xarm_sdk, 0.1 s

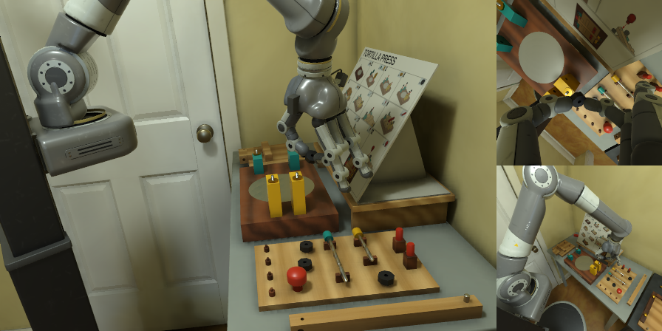R 400 -392 180, 7 18 -98, 12 -98 -17, 17, tips 0 -23 157, 30 106 172, 0 17 160, -30 99 175. Base. Camera -100 -926 461, 51 78 -36, 81 -58 -11
arm.set_servo_cartesian([400.4, -391.7, 179.7, -169.9, -5.5, 6.3])
arm.set_gripper_position(94)
arm.move_thumb(0.0, -22.8, 157.0)
arm.move_index(30.3, 105.8, 171.7)
arm.move_middle(0.0, 17.4, 160.0)
arm.move_ring(-30.3, 99.4, 174.8)
base.move(0.0, 0.0, 0.0)

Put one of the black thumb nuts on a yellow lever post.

arm.set_servo_cartesian([400.3, -386.3, 180.5, -173.2, -9.5, 24.2])
arm.set_gripper_position(11)
arm.move_thumb(0.0, -18.0, 155.0)
arm.move_index(30.3, 107.1, 171.1)
arm.move_middle(0.0, 7.5, 154.8)
arm.move_ring(-30.3, 99.3, 174.9)
